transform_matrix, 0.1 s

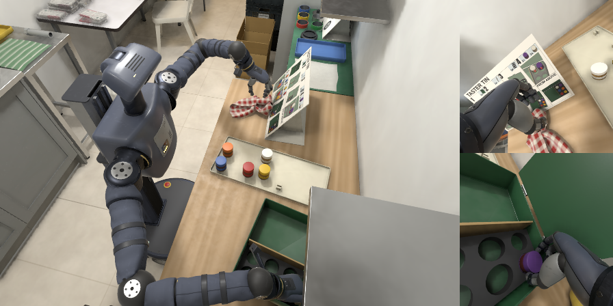R 627 -426 62, 6 -13 -99, 93 37 1, 33, tips 14 14 124, 15 78 125, 6 45 64, -10 42 57, -22 41 51. L 450 329 205, 0 0 -100, -100 0 0, 40, tips 15 -19 124, 21 -74 125, 4 -75 125, -12 -75 122, -28 -77 109. Base. Camera 470 -594 1002, -10 58 -81, 99 16 0
right matrix: -0.362 0.930 0.063 0.627 0.921 0.367 -0.130 -0.426 -0.144 0.011 -0.990 0.062; gripper: 0.033; thumb: 0.014 0.014 0.124; index: 0.015 0.078 0.125; middle: 0.006 0.045 0.064; ring: -0.010 0.042 0.057; little: -0.022 0.041 0.051
left matrix: 0.001 -1.000 -0.001 0.450 -1.000 -0.001 0.000 0.329 0.000 0.001 -1.000 0.205; gripper: 0.040; thumb: 0.015 -0.019 0.124; index: 0.021 -0.074 0.125; middle: 0.004 -0.075 0.125; ring: -0.012 -0.075 0.122; little: -0.028 -0.077 0.109
base: 0.000 0.000 0.000

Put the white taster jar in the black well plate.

right thumb: 0.014 0.013 0.124; index: 0.015 0.080 0.125; middle: 0.006 0.043 0.071; ring: -0.010 0.041 0.064; little: -0.021 0.039 0.057
left matrix: 0.001 -1.000 0.000 0.450 -1.000 -0.001 0.001 0.330 -0.001 0.000 -1.000 0.205; index: 0.021 -0.075 0.125; middle: 0.004 -0.074 0.125; little: -0.027 -0.077 0.109
